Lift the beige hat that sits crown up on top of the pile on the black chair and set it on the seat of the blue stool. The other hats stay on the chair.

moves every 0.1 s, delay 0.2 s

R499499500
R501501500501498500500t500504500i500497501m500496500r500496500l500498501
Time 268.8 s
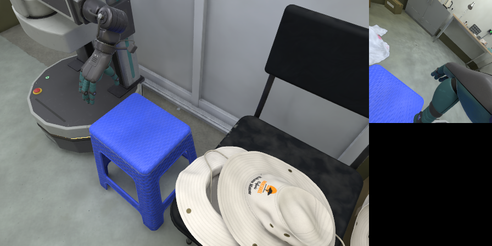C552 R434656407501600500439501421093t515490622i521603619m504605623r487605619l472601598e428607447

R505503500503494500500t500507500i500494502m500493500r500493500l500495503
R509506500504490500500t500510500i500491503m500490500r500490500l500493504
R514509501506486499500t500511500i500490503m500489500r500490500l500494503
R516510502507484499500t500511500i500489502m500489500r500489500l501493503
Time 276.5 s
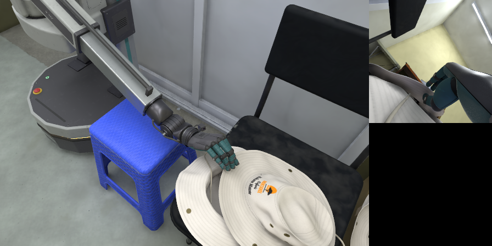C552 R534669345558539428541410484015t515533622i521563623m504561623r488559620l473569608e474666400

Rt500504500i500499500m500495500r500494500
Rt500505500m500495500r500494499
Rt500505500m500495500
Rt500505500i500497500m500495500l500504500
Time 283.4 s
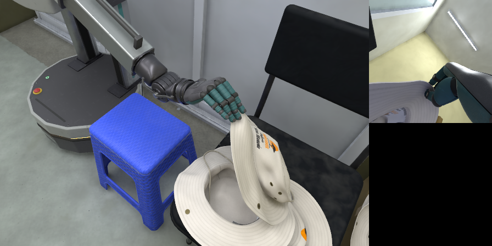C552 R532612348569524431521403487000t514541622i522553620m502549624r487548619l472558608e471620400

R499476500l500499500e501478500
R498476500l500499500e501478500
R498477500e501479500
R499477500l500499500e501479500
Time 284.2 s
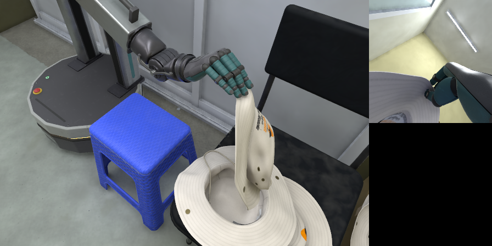C552 R532593348569524432521403487000t514541622i522553620m502549624r487548619l473555607e471600400

R498475500l500499500e501477500
R498476500l500499500e501478500
R499478500l500498500e501479500
R499480500e502482500
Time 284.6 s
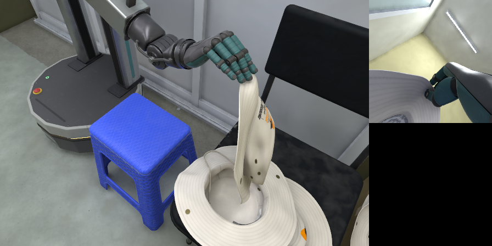C552 R532582348569524431521403487000t514541622i522553620m502549624r487548619l472554607e471590400

R499483500e502484499
R498487500l501498500
R498491500e501493500
hold
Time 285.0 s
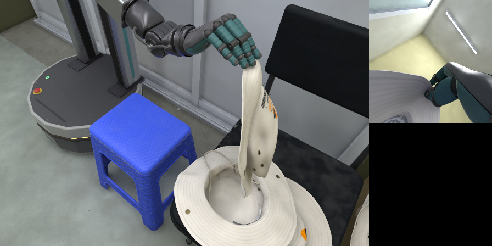C552 R532575348569524431521403487000t514541622i522553620m502549624r487548619l472552607e471582400

hold
hold
hold
hold
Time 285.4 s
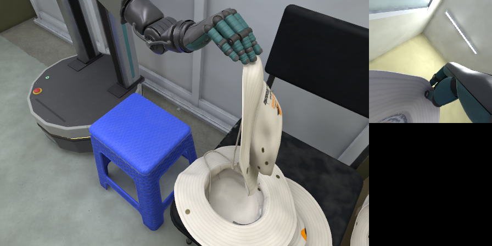C552 R532573348569524431521403487000t514541622i522553620m502549624r487548619l473551606e471580400

hold
hold
hold
hold
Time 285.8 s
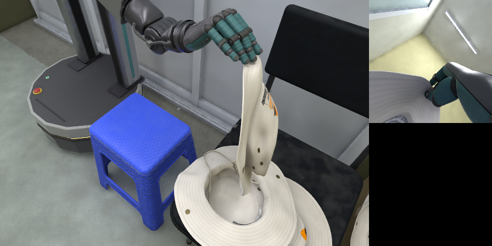C552 R532573348569524431521403487000t514541622i522553620m502549624r487548619l473551606e471580400

R499498500
hold
hold
hold
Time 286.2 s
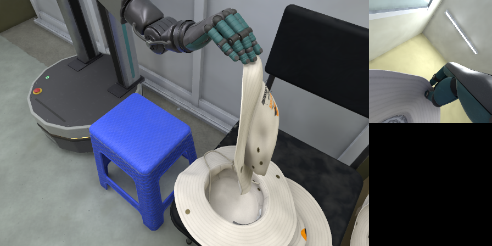C552 R532573348569524431521403487000t514541622i522553620m502549624r487548619l473551606e471580400

hold
hold
hold
hold
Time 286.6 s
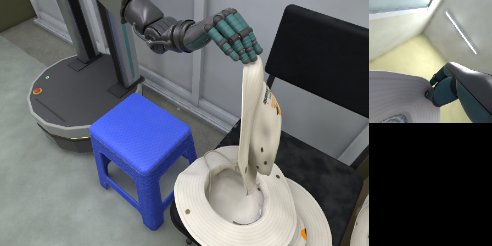C552 R532573348569524431521403487000t514541622i522553620m502549624r487548619l473551606e471580400

hold
hold
hold
hold
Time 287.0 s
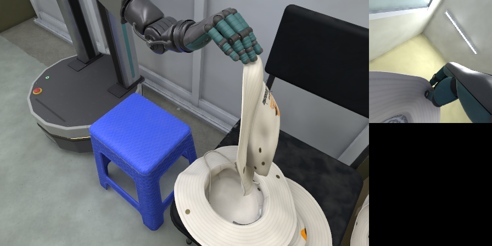C552 R532573348569524431521403487000t514541622i522553620m502549624r487548619l473551606e471580400

hold
hold
hold
hold
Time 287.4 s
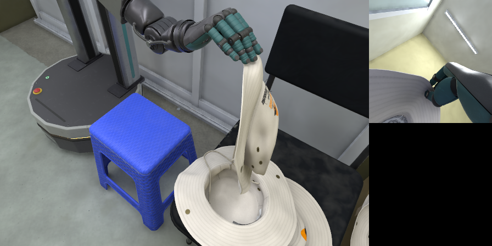C552 R532573348569524431521403487000t514541622i522553620m502549624r487548619l473551606e471580400

hold
hold
hold
hold
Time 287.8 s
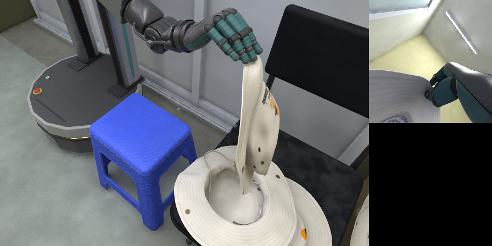C552 R532573348569524431521403487000t514541622i522553620m502549624r487548619l473551606e471580400

hold
hold
hold
hold
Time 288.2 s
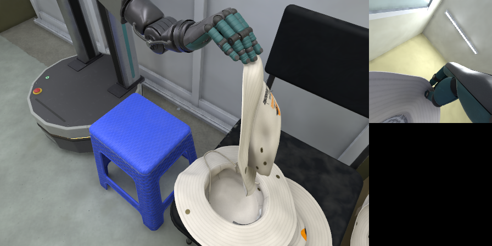C552 R532573348569524431521403487000t514541622i522553620m502549624r487548619l473551606e471580400

hold
hold
hold
hold
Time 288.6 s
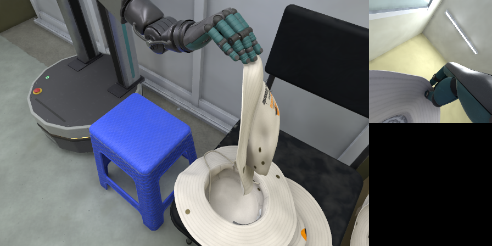C552 R532573348569524431521403487000t514541622i522553620m502549624r487548619l473551606e471580400

hold
hold
R488498504501500500500
R476496510502501501500
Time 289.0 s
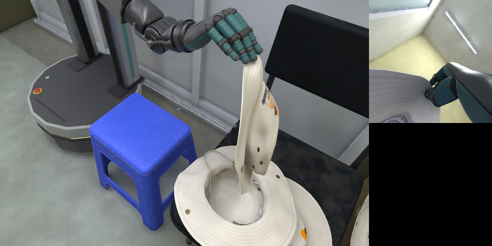C552 R532573348569524431521403487000t514541622i522553620m502549624r487548619l473551606e471580400

R464496517503501501500
R457496522504501502500
R453497525505501503500
R453497526505502503500
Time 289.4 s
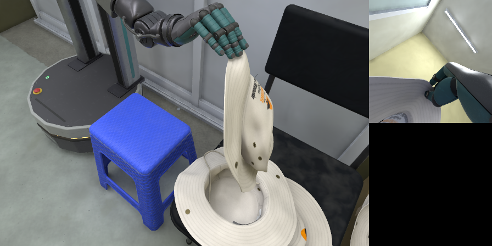C552 R524572352568527432522404484000t514541622i522553620m502549624r487548619l473551606e463578405

R454496526505502503500
R454496526504502503500
R454495527504502502500
R456495527505502502500
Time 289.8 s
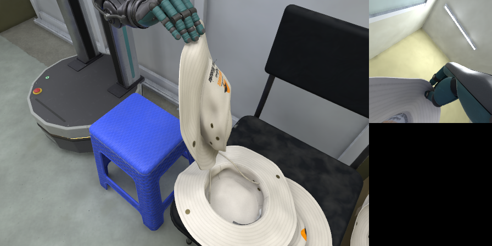C552 R504571363565535432526406477000t514541622i522553620m502549624r487548619l473551606e445572418

R462495523504501502500
R468496520504501502500
R476497515
R482497511502501501500
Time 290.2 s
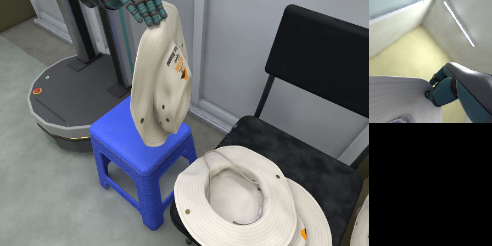C552 R487570374562541433528409471000t514541622i522553620m502549624r487548619l473551606e428567431

R490498505
hold
hold
hold
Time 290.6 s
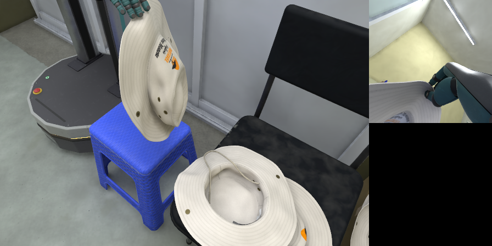C552 R479569379561544434529410467000t514541622i522552620m502549624r487548619l473551606e421564436

R498499500
hold
R497499500
hold
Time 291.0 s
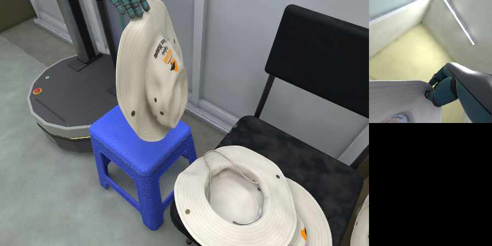C552 R479569379561544434529410467000t514541622i522552620m502549624r487548619l473551606e421564436

hold
hold
hold
hold
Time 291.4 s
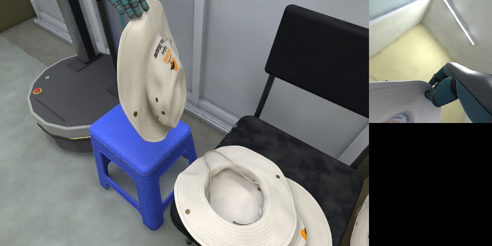C552 R479569379561544434529410467000t514541622i522553620m502549624r487548619l473551606e421564436

hold
hold
R498501500
R498506500e501507500
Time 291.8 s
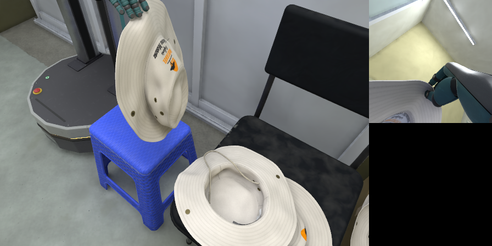C552 R479569379561544434529410467000t514541622i522552620m502549624r487548619l473551606e421564436

R499511500e501512499
R499515500e501517500
R499519500e501521500
R498524500e501525500
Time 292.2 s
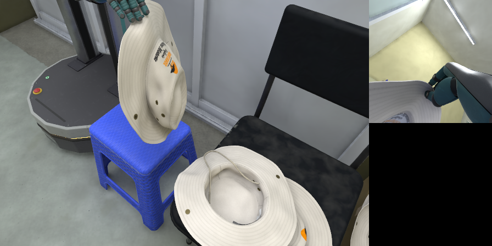C552 R479572379561544434529410467000t514541622i522553620m502549624r487548619l473551606e421567436

R498528500e501529499
R499529500e501529499
R499523500e501524499
R499521500e501522499
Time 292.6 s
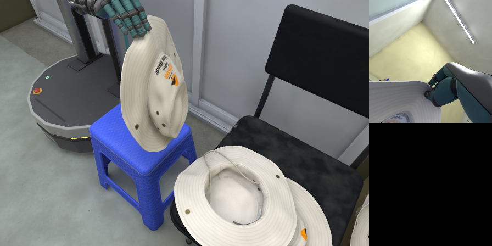C552 R479583379561544434529410467000t514541622i522552620m502549624r487548619l473551606e421577436

R498522500e500523499
R499522499e501523499
R499518499e501519499
R499513500e501514499
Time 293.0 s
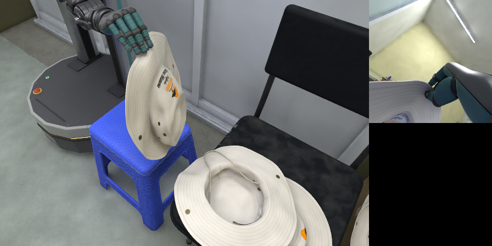C552 R479593379561544434529410467000t514541622i522553620m502549624r487548619l473551606e421588436

R498516500e501517500
R498520500e501521500
R499522500e501523500
R499518500e501519499
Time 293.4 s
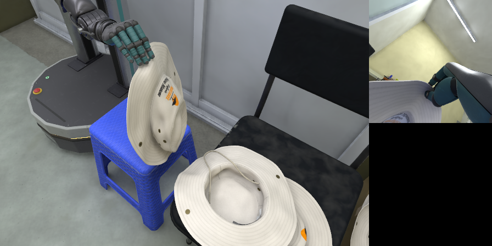C552 R479601379561544434529410467000t514541622i522552620m502549624r487548619l473551606e421595436

R499519500e501520499
R498520500e500522500
R499522500e501523499
R499522500e501523499
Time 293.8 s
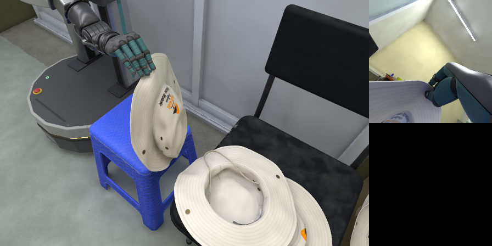C552 R479610379561544434529410467000t514541622i522552620m502549624r487548619l473551606e421604436

R499521500e501522499
R499518500e500520499
R499514500e501516500
R498509500
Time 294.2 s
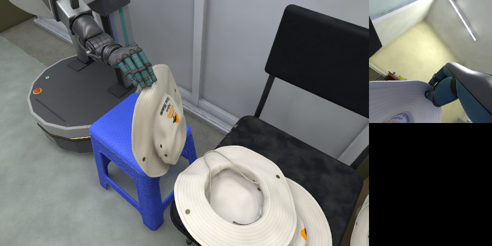C552 R479619379561544434529410467000t514541622i522552620m502549624r487548619l473551606e421614436

R498504500
hold
hold
hold
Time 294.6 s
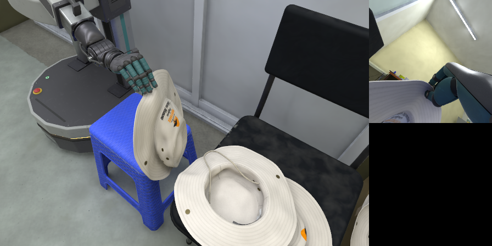C552 R479624379561544434529410467000t514541622i522552620m502549624r487548619l473551606e421618436

hold
hold
hold
hold
hold
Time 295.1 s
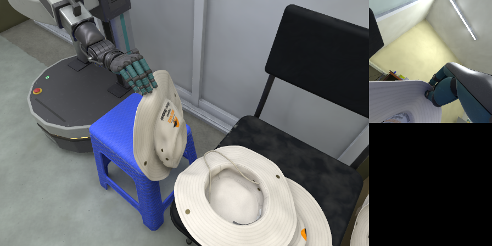C552 R479624379561544434529410467000t514541622i522552620m502549624r487548619l473551606e421618436

hold
R496498502503500503500
R493498505506500506500
R491499509509500509500
R491501510512500511500
R492503509514500512500
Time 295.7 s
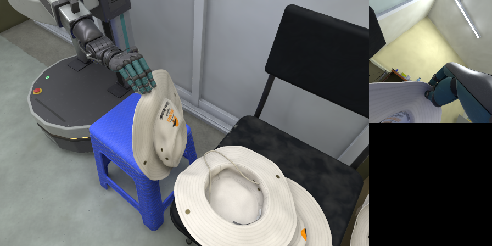C552 R477624380559549436533413464000t514541622i522552620m502549624r487548619l473551606e420615438

R494503506514500513500
R494502504514500513500
R493500504514500513500
R491499506514500513500
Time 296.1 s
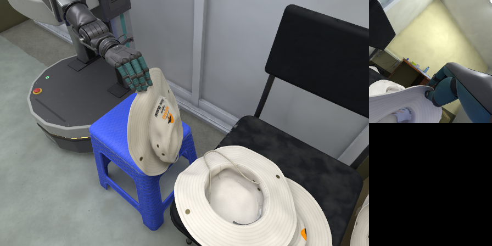C552 R474626384549570447547428449000t513541622i522552620m502550624r487548619l473551606e418605441

R490500508514500512500
R489501509513500512500
R487502511513500513500
R485505513514500513500
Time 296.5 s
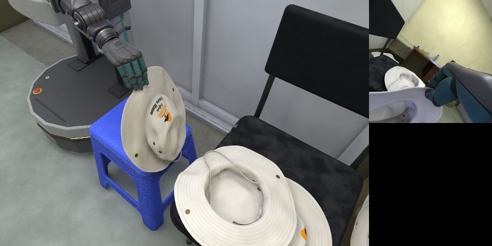C552 R471627388534587463558450436000t513542622i522552620m502550624r487548619l473551606e418595440

R484509515515500513500
R482514517514500513500t507534480
R481517518514500513500
R479518520514500513500
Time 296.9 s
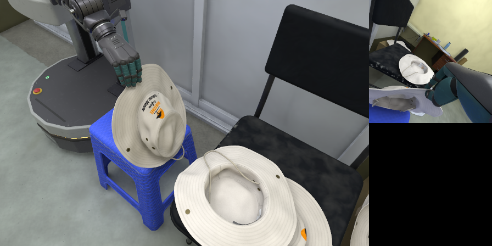C552 R465631394517597482566475429000t513542622i522552620m502550624r487548619l473551606e418588439

R479517521515500513500
R478516522514501513500
R477517522514501513500
R475521523514500513500
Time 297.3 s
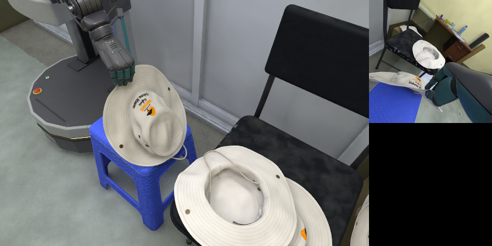C552 R456639403499600502568502426000t513543622i522552620m502551625r487548619l473551606e418587439

R475527524514500513500
R477533523513500511500
R479537521511500509500
R480540519508500507500
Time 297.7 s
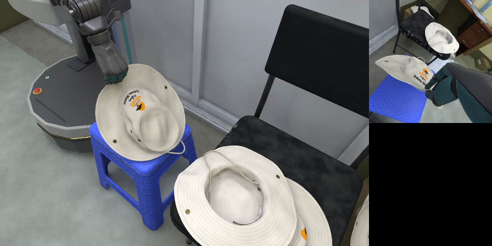C552 R445648414480596521564529429000t513543622i522553620m502551625r487548619l473551606e418590439

R482542518507500506500
R483543517506500505500
R484543516504500504500
R488540512502500502500
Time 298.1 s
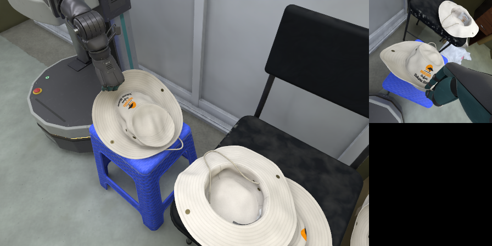C552 R437665423470589533560545434000t513543622i522553620m502551625r487548619l473551606e416602440

R493536507
R495531503
R496525502499500499500
R497518502
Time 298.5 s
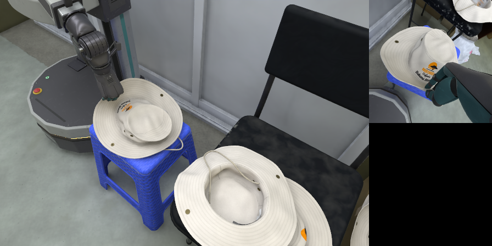C552 R432682428467587537558550436000t513543622i522553620m502551625r487548619l473551606e414616442

R498513502
hold
R499502500
hold
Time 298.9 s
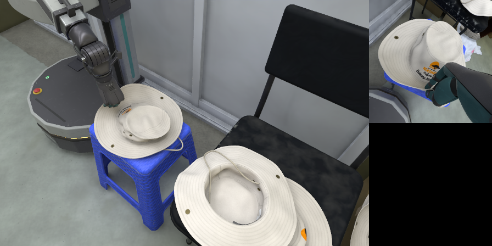C552 R431691429467587536558549435000t513543622i522553620m502551625r487548619l473551606e413623443

hold
hold
hold
R500499500
R501499500
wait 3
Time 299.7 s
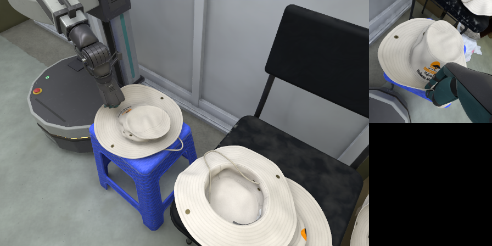C552 R431691429467587536558549435000t513543622i522553620m502551625r487548619l473551606e413624443

Rt507528484i498485494m503489494r500503501l499502500
Rt504509494i499499499m502503498r500508501l499508502
Rt502486500i500515502m502517498r499525502l498518502
Rt502478501i499518503m502522499r499523500l500523501
Rt501474501i499519501m502520498r501515499
Rt501480500i499512500m501510499r501506498l501510499
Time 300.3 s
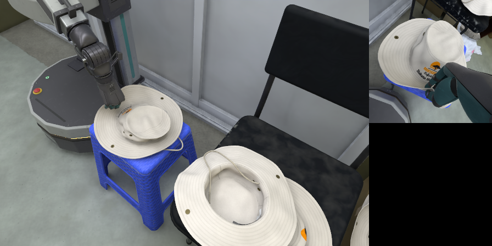C552 R431691429467587536558549435000t514542621i522556621m503557624r487557621l472559608e413624443

Rt500494500i499506500r501504499
Rt500501500i500502500
R499496500
R499490500
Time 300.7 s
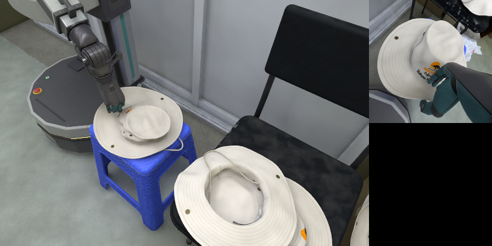C552 R431692429467587536558549435044t515516622i521575623m504576622r488574620l472576607e413624443

R500482499
R501474498501500500500t500501500
R502466497
R504459494501500501500
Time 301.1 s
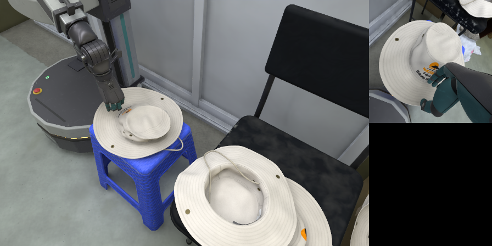C552 R432688429467587536558549435041t515519622i521575623m504576622r488576620l472577607e413621443

R507455492
R509454490
R511455488500500499500
R512456486498500498500
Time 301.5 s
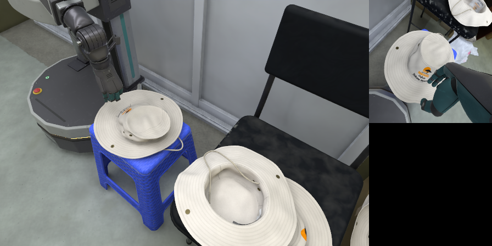C552 R433671427467587537558550436040t515520622i521575623m504576622r488576620l472577607e415607442

R511461487497500497500
R509469490497500497500
R505481493
R502492496
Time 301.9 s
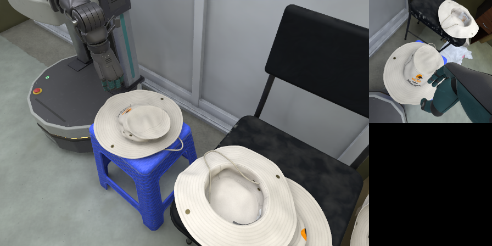C552 R438653422469589535559547434040t515520622i521575623m504576622r488576620l472577607e418593439

R500498499
hold
hold
hold
